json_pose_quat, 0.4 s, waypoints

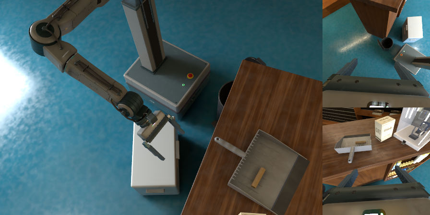R 613 -652 1113, 77 -4 -64, -2 -100 4, 110. L 441 385 1284, 34 -27 -90, -83 -54 -15, 110. Camera 891 -876 2113, -35 29 -89, 80 59 -13
{"right": {"position": [0.613, -0.652, 1.113], "rotation": [0.022, 0.905, 0.002, 0.424], "gripper": 0.110}, "left": {"position": [0.441, 0.385, 1.284], "rotation": [0.033, 0.849, -0.479, 0.221], "gripper": 0.110}}

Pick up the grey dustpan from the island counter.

{"right": {"position": [0.606, -0.625, 1.093], "rotation": [0.004, 0.895, 0.025, 0.446]}}
